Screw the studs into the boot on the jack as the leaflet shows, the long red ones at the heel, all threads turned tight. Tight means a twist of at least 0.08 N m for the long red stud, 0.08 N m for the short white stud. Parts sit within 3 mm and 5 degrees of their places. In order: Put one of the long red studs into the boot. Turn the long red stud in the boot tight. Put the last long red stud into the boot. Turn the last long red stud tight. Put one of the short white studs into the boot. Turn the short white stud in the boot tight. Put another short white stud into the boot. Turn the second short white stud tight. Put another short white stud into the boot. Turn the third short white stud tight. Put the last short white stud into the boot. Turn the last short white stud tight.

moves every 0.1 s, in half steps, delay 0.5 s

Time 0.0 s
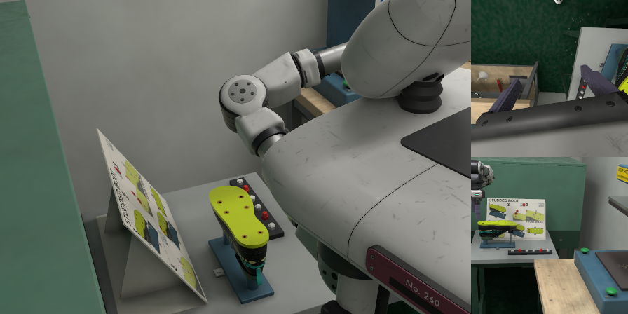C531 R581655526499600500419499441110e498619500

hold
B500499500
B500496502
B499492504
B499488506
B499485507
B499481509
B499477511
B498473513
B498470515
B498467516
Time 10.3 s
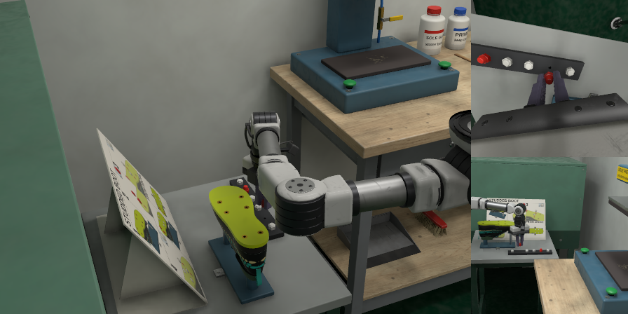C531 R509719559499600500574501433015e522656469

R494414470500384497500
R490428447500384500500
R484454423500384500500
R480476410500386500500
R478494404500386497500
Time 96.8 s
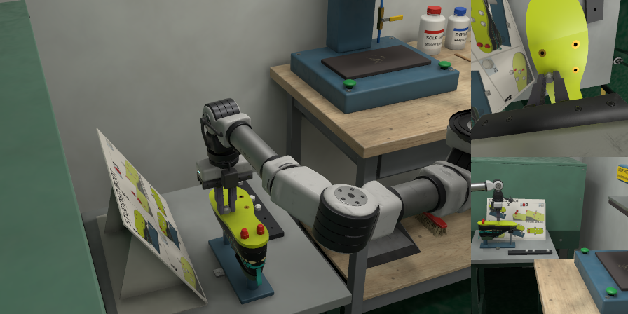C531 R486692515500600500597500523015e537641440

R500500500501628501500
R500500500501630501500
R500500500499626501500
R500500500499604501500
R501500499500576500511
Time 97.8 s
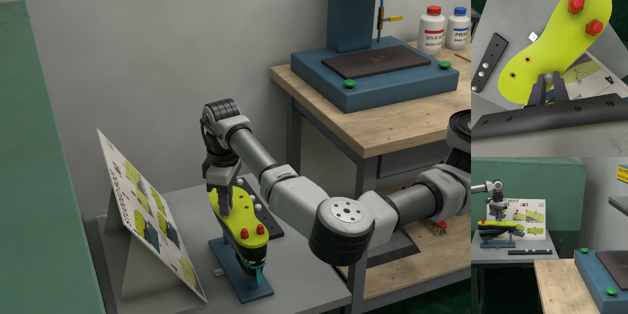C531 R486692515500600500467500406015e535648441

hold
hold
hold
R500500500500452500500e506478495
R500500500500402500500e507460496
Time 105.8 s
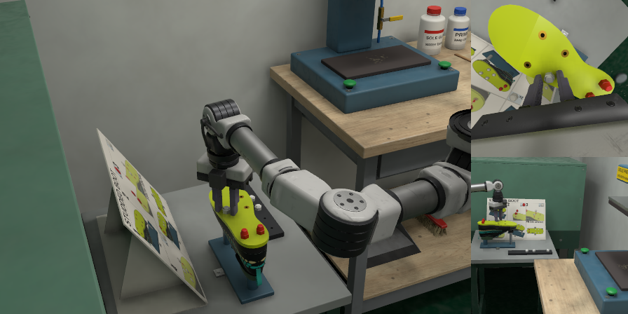C531 R486692515500600500595500469026e536644440

R501498501500372500500
R500500500500372500500
R500500500501372499500
R500500500500372500500e503482503
R500500500500372500500
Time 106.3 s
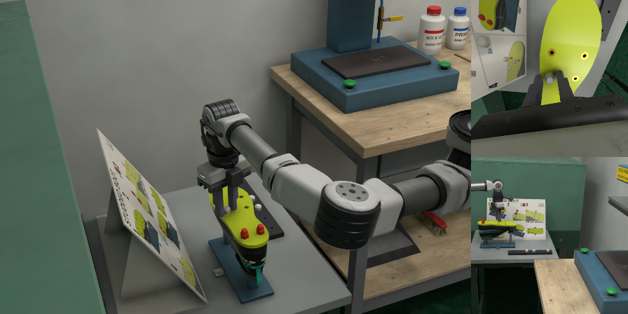C531 R486692515500600500569500572026e537640440

R501500501500372500500
R500500500501372499500
R500500500501376499500
R499500501500396500500
R500500500500422500474
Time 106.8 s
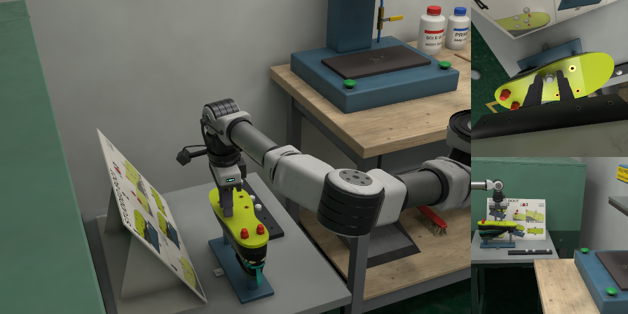C531 R486692515500600500465500594026e538634441

R501500501500450500500
R500500500500470500500e500500500
R499500501500486500500
hold
hold
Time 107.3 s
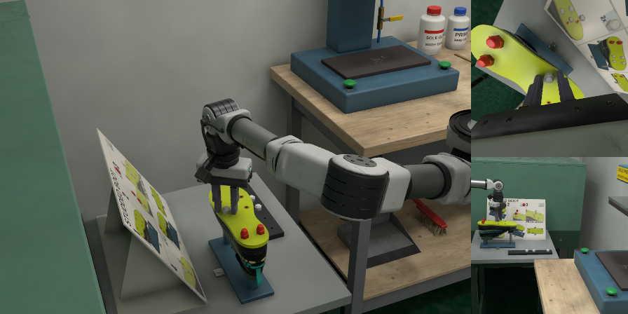C531 R486692515500600500402500520026e539627442

hold
hold
hold
R500500500500550500500
R500500500500600500500
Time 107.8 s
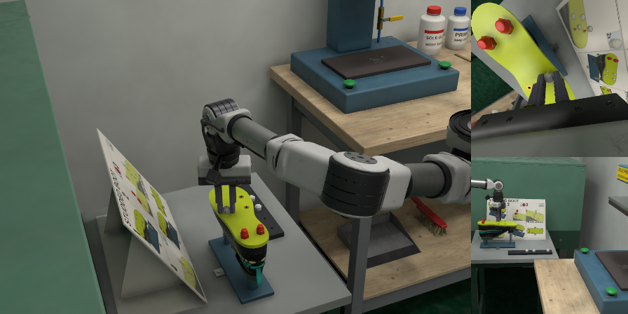C531 R486692515500600500400500500015e540626442

R499500499500626500500
R499500499499628501500
R499500499499628501500
R499500499499628501500
R499500499500628503500
R497500500500628503500
R497500500500628503500
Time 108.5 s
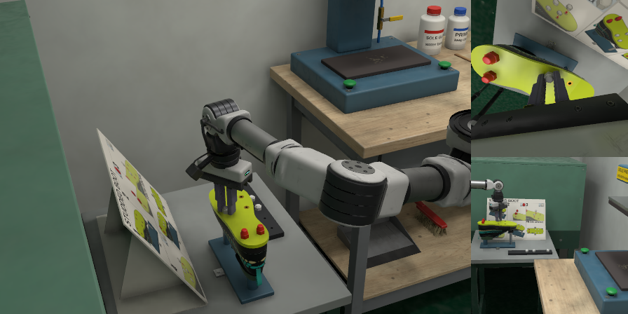C531 R486692515501600500421500562015e539630441

R497500500500628500500
R497500500500628500500
R499500501501628501500
R499500501501628501500
R499500501501628501500e497526497
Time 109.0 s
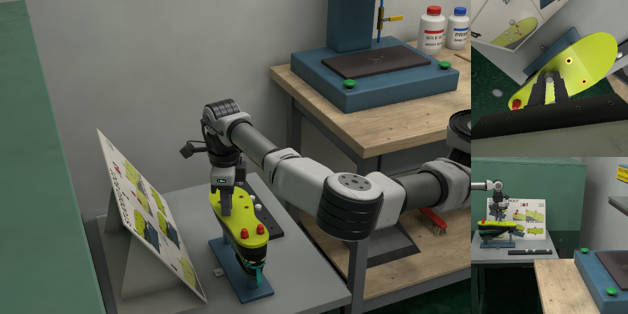C531 R486692515500600500511500599015e538636441

R499500501501628501500
R499500501501628501500
R499500501501628501500
R501500501501628501500
R501500501501628501500
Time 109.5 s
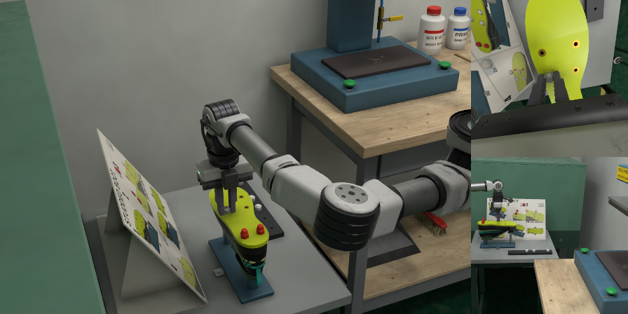C531 R486692515500600499597500523015e537640440

R501500501500628500500
R503500500499630501500
R503500500501626501500
R501500499500604500500
R501500499500578500511
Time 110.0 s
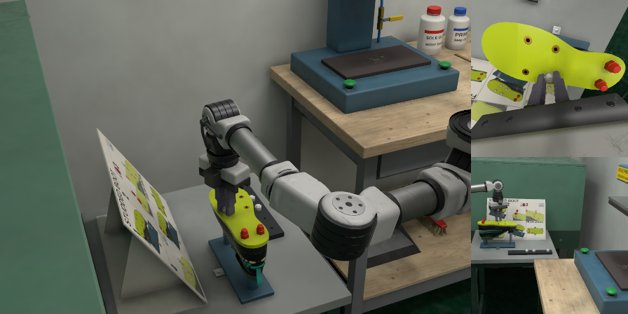C531 R486692515500600500563500423015e536645440

R501500499500550500500
R501500499500530500500
R501500499500514500500
hold
R501500499
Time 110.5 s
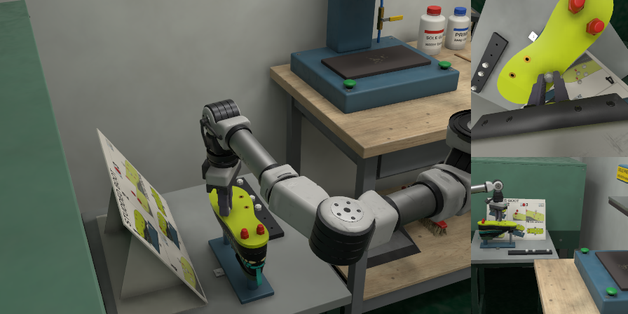C531 R486692515500600500473500404015e536648440

hold
hold
hold
hold
R500500500500452500500
R500500500499404499500
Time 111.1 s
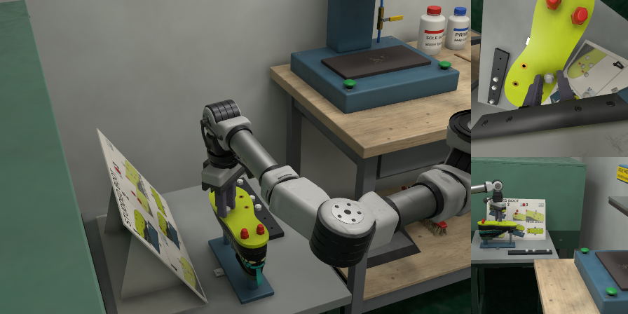C531 R486692515500600501449501414026e536648440

R500500500499378499500e500496500
R499500501500378500500
R500500500500378500500
R500500500501376499500
R500498500501376499500
R500500500500376500500
R500500500500376500500
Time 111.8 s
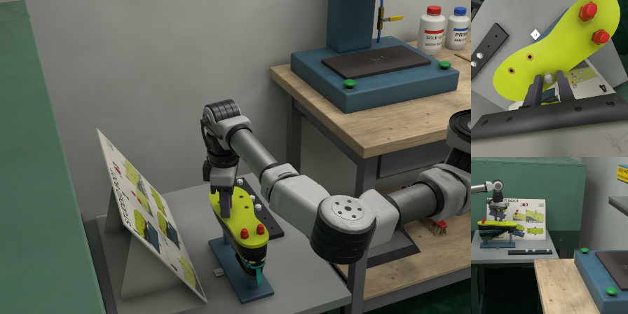C531 R486692515500600500500500400026e536647440

R500500500500376500500
R500498500500378500500
R500500500500378500500
R500500500500376500500
R500500500501376501500
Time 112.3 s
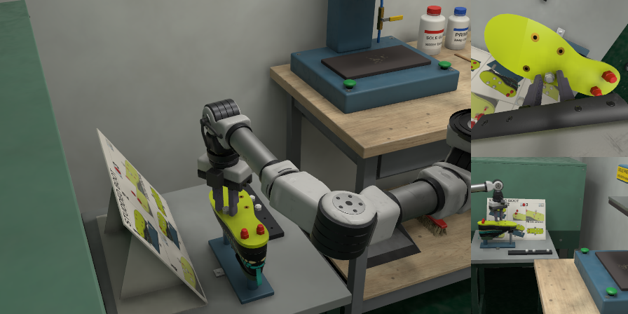C531 R486692515500600500588500453026e536644440

R500500500503376500500e503490500
R500500500501378499500
R500500500501378499500
R501500501500380500500
R501500501500400500500
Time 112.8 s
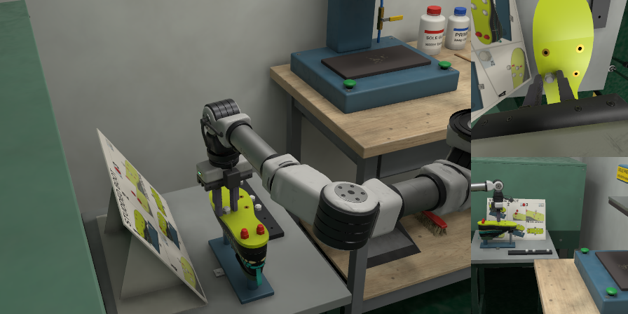C531 R486692515500600499583500556026e537640441

R499498501500424500474
R500500500500450500500
R500500500500470500500
R500500500500486500500
hold
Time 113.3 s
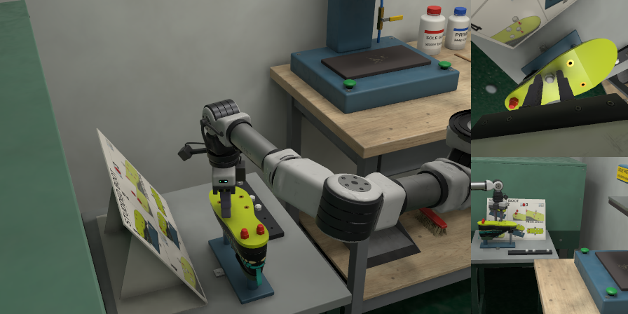C531 R486693515500600500491500600026e538636440

hold
hold
hold
R500500500500546500500
R500500500500590500500
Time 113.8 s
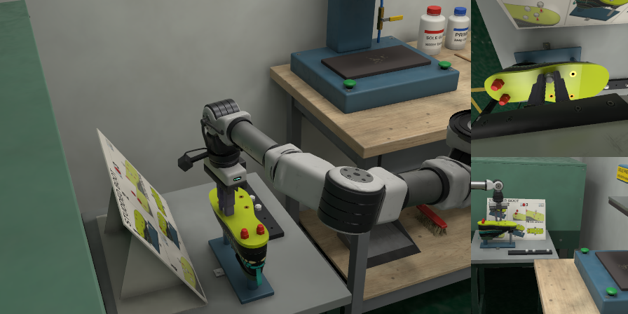C531 R486692515500600500451500587016e538633441

R500500500500614500500
R500500500500616500500
R500500500499616501500e494524500
R500500500499616501500
R500500500500618500500
R500500500500618500500
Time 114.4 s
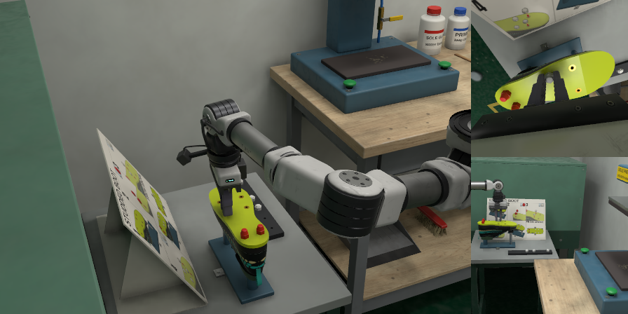C531 R486692515500600500478500598015e538634441

R500500500500616500500
R500500500500616500500
R500500500500618503500
R500500500500618503500
R500500500500616500500
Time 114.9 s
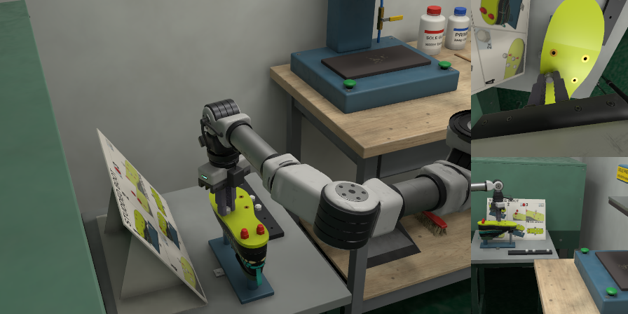C531 R486692515500600500579500562015e537640440

R500500500500616500500
R500500500500616500500
R500500500500616500500
R500500500500608500500
R500500500499598501500
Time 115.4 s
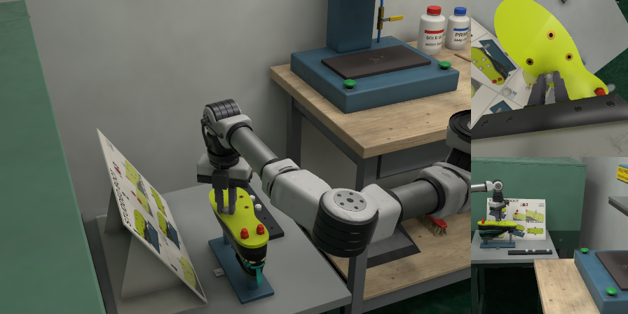C531 R486692515500600500594500465015e536643440

R500500500499584501500
R500500500500574500500
R500500500500562500500
R501500499500550500500
R501500499500540500500
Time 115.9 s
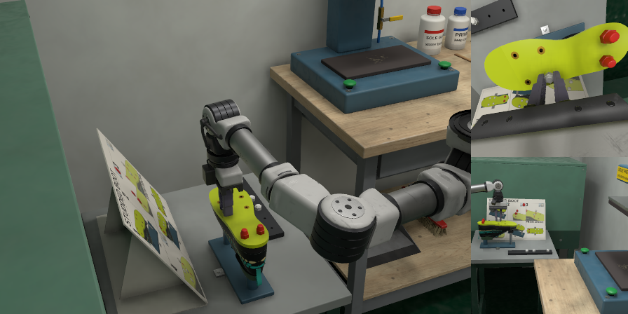C531 R486693515500600500523500403015e536646440

R501500499500532500500
R500500500500524500500
R500500500500518500500
R500500500500512500500
hold
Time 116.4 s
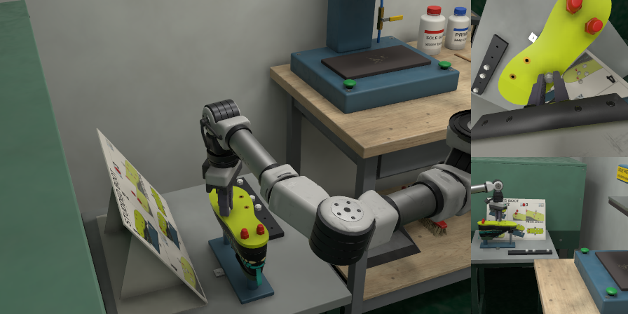C531 R486693515500600500467500405015e536648440

hold
R501500499500500500511
hold
hold
hold
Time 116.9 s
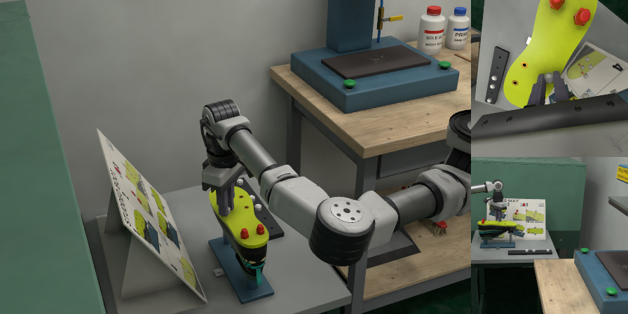C531 R486693515500600500452500412015e535648441

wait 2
R499498501500498500500
R500482500500490500500
R501464504500478500500e501466504
R507452523500464500500e498444515
R516452548500452500500e492446526
R527466575500442500500e481458544
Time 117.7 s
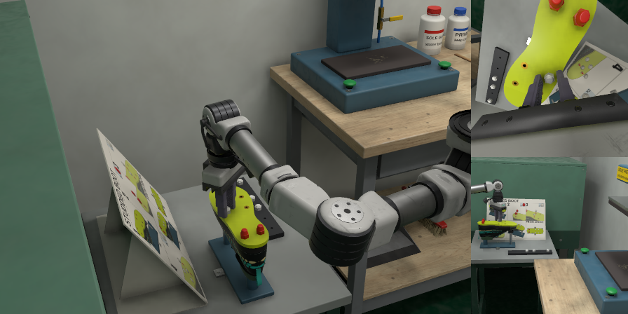C531 R486693515500600500452500412026e536648440

R534482594500436500500
R537492607500432500500
R539494608500432500500
R537498607501432499500
R536504605501430499500
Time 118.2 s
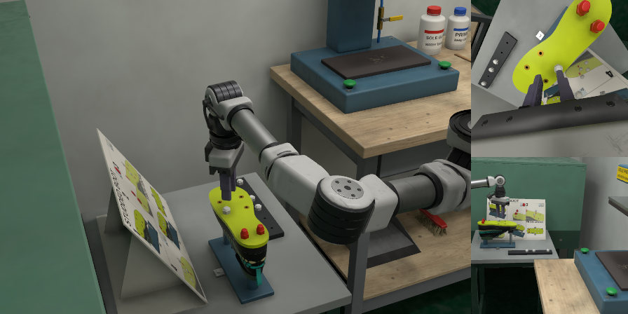C531 R488683521500600500479500402026e535639443

R535524598500430500500
R532548589500430500500
R525576569501430501500
R516594550503430500500
R511606536503432500500
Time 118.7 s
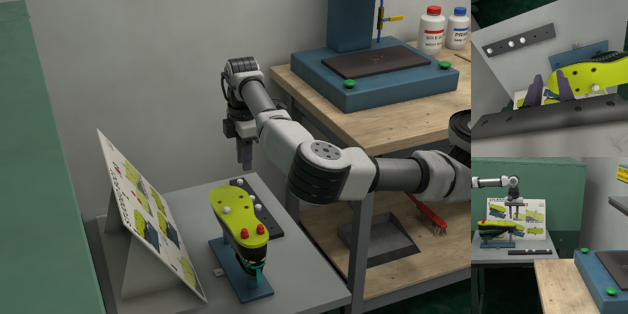C531 R497682548500600500537500407026e528632461

R509606527501434499500
R506596519500442500500
R502580511500454500500
R503560506501472501500
R501542501501486501500
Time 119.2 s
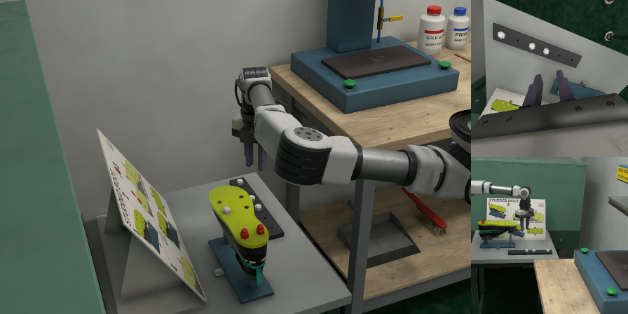C531 R503695565499600500580500440026e523634477

R500522500
R500508500
R500500500500500500500
hold
hold
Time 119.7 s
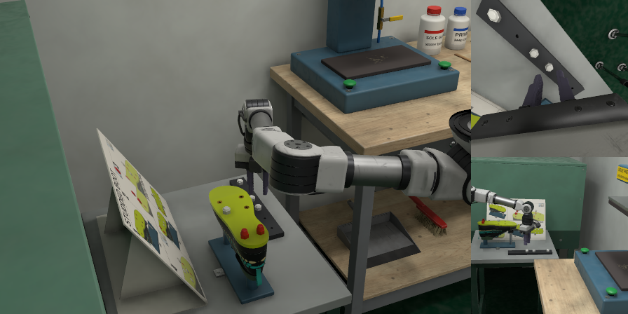C531 R505719570500600500598500482026e520643482

R497516500
R497534500
R499540499
R499534499
R499524499500498500500
R499518501
R500514500
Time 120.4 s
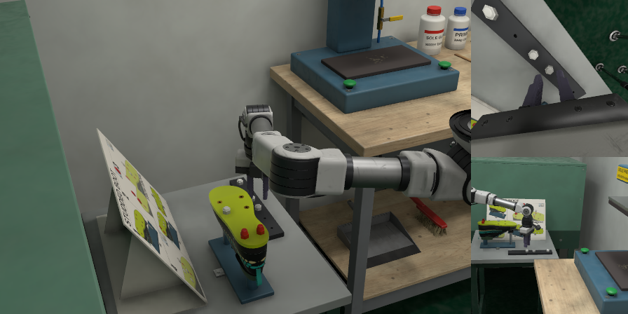C531 R505723570500600500599500483026e520645482

R500510500
hold
hold
R500500500500500500474
hold
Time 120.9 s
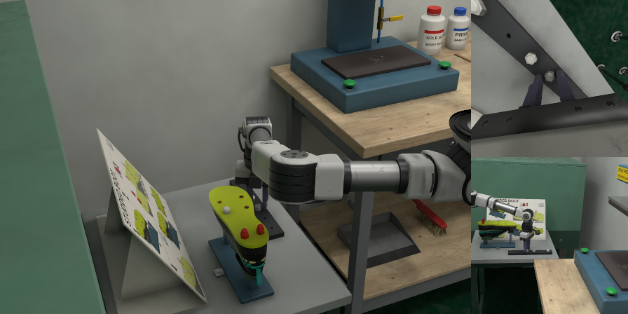C531 R505729570500600500599500484026e520649483

hold
hold
hold
hold
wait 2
R501482501
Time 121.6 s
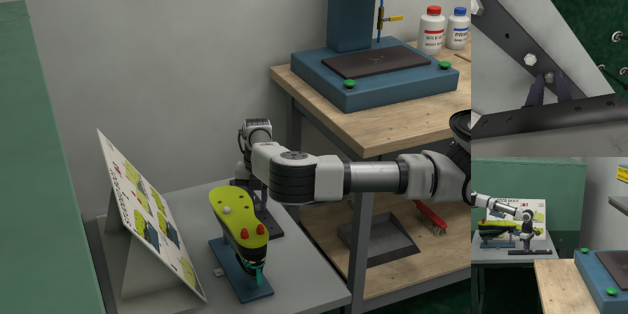C531 R505731570500600500599500484016e520649483

R501460501
R501436499
R499420496500496500500
R499406490500470500500
R499398487500440497500
R499400484500410497500
R497408481499390499500
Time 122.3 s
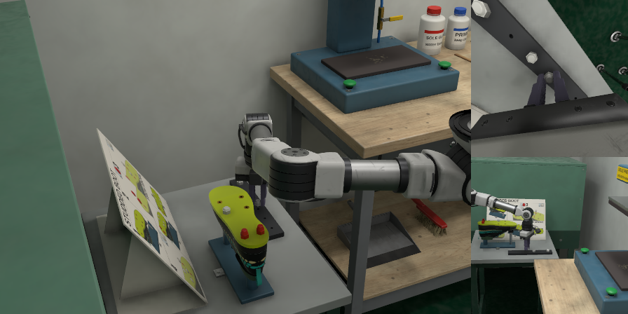C531 R505726570499600500599500484015e520647483

R497414476500382500500
R497416470500380500500e516464472
R495426456500380500500e515480460
R490440441500380497500e514496447
R487460426500380497500e523488436
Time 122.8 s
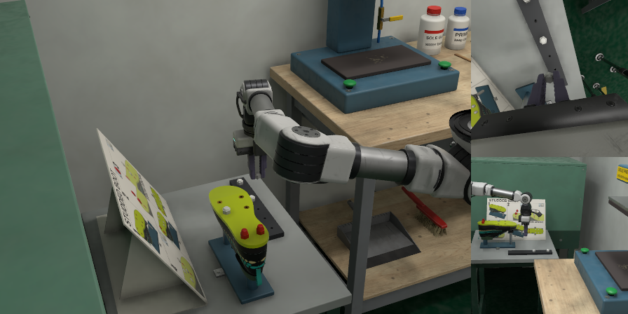C531 R504704567500600500598500521015e522634479

R487478414499380499500e522504429
R486492410499380499500e526502428
R485502411500380500500e532494428
R485504411500380500500e532502431
R487506412499382499500e532508434
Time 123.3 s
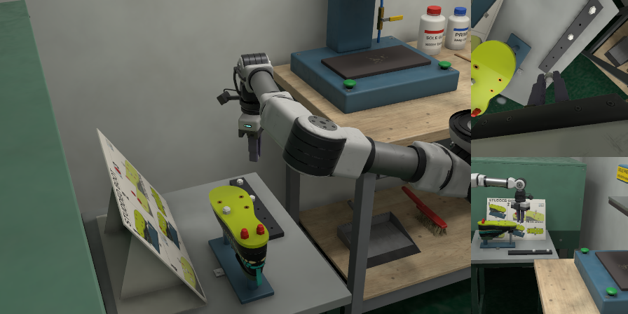C531 R503684558500600500531500595015e527625470

R487508420500396497500e534502442
R488510430499416499500e535488455
R491512449500446500500
R496514466500470500500
R498512483
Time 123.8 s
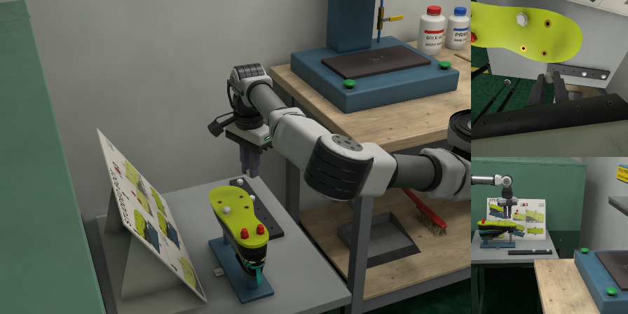C531 R500682536500600500432500574015e534624452

hold
hold
hold
R500512500500496500500
R500522500500494500500
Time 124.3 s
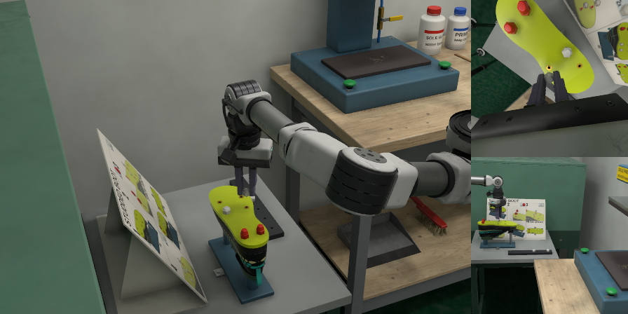C531 R497685520500600500402500517015e542624441

R500528500500494500500
R500524500500494500500
R500518500
R499512501
R500510500
R500508500
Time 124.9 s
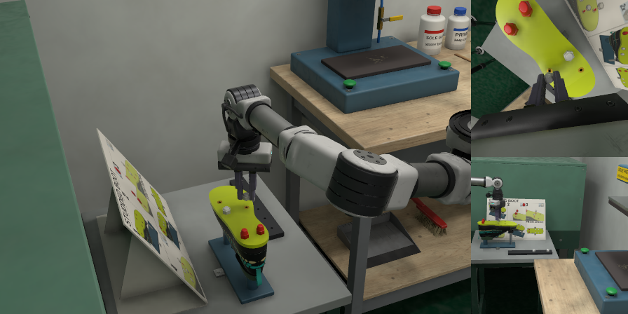C531 R497687519501600500401500515015e542625440

hold
hold
R500502500499550501500
R499502499499600501500
R499502499500626500500
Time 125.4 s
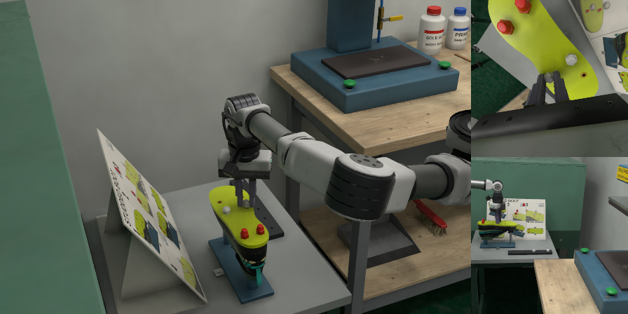C531 R497691520501600500401501513015e541627440

R499502499500628500500
R499502499501628501500
R499502499501628501500e493536495
R499502499500628503500
R499502499500630503500
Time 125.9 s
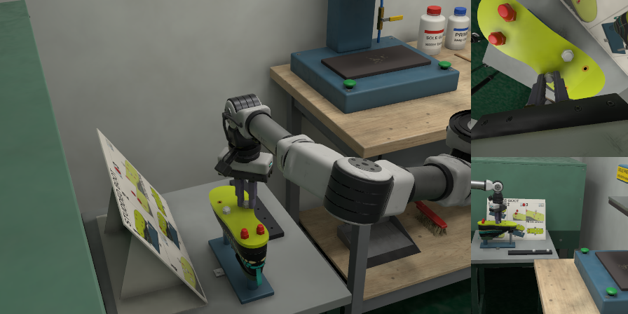C531 R497692520501600500410501544015e540629440

R499502499499630501500
R499502499500628500500
R499502499500628500500
R499502499499628501500
R499502499499628501500
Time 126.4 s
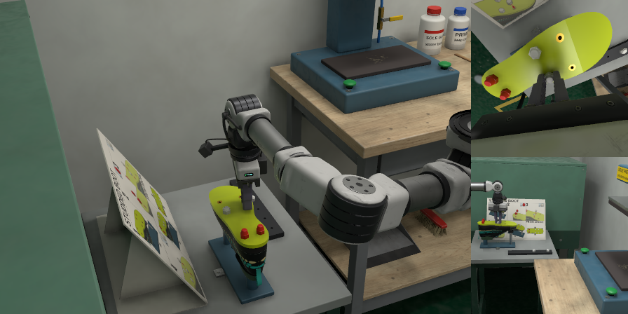C531 R497692520501600500500500600015e539637439

R499502499500628500500
R500502500500628500500
R500502500499628501500
R500502500499628501500
R500502500500628500500
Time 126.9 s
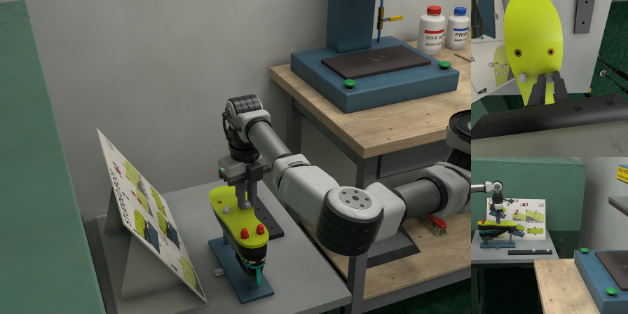C531 R497692519500600500585500553015e538642439

R500502500500628500500e503490497
R500502500499628501500
R500502500499628501500
R501502499500626500500
R501502499500604500500
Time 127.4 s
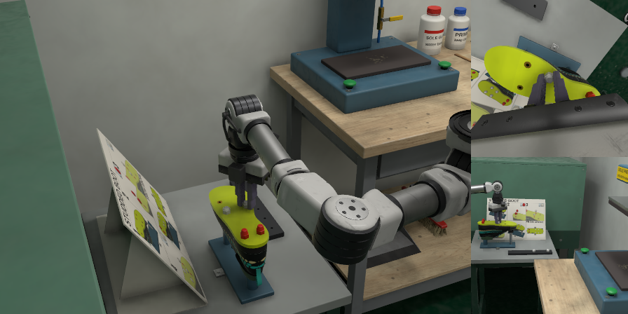C531 R497692520500600500578500438015e537646439

R501502499500578500511
R501502499500550500500
R501502499500530500500
R500502497500514500500
hold
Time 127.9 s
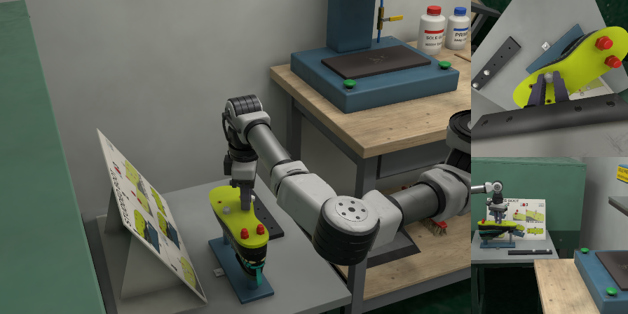C531 R497692520500600500478500402015e537647439

R500500500
hold
hold
hold
hold
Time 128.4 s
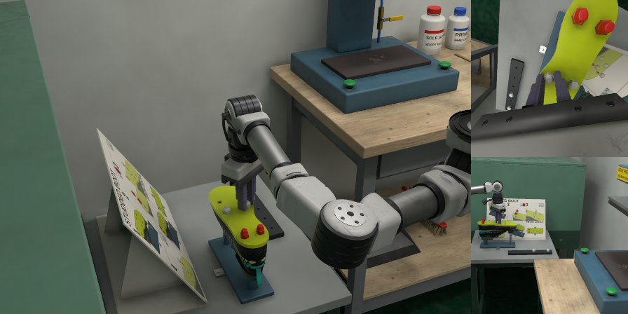C531 R497692519500600500440500420026e537649439

R500500500500452500500
R500500500500402500500
R500500500500374500500
R500498500500372500500
R500498500501372499500
R500500500501372499500
R500500500500372500500
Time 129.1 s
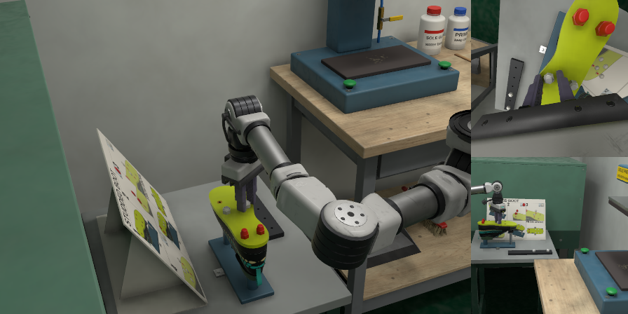C531 R497692520500600500441500419026e537648439

R500500500500372500500
R500500500501372499500
R500500500501370499500e503484500
R500500500500372500500
R500500500500372500500
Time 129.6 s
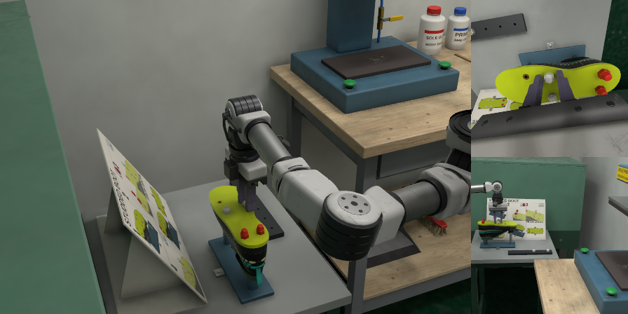C531 R497692519500600500554500416026e538643439

R500500500500372500500
R500498500501372499500
R500498500500372500500
R500500500500372500500
R501500501501372501500
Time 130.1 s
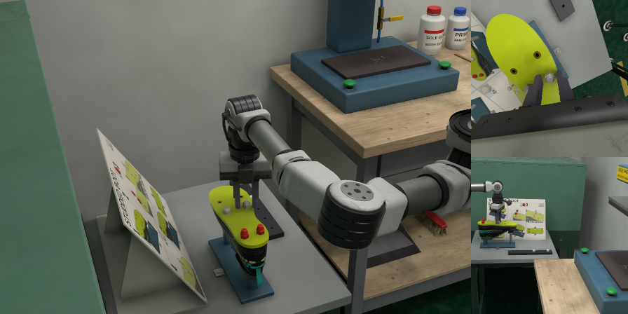C531 R497692519500600500599500512026e538638439

R501500501500372500500
R500500500500372500500e508472506
R499500501501372499500e500500500
R500500500501372499500e500506497
R500498500500376500500e501496499
